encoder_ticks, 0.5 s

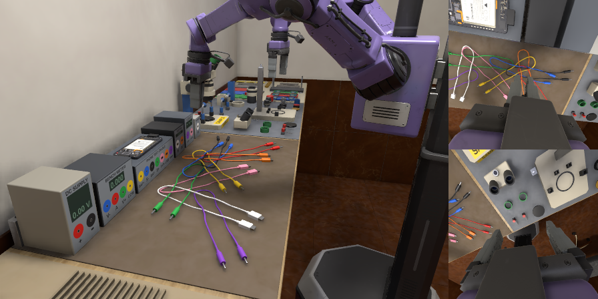R joints 140 26 53 99 105 92 -155, 477 -106 230, 0 0 -100, 0 -100 0, 94. L joints 146 41 26 93 -31 -82 62, 548 335 188, 9 3 -100, 27 -96 0, 14. Torso joints 637. Base. Camera -35 1086 412, 50 -78 -37, -84 -54 0
3640,2349,2645,3172,3245,3094,283,94,3713,2520,2344,3101,1697,1117,2758,14,637,0,0,2048

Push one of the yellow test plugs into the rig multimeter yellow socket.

3642,2350,2646,3172,3245,3096,283,94,3587,2520,2286,3111,1515,1352,2833,14,636,0,0,2048
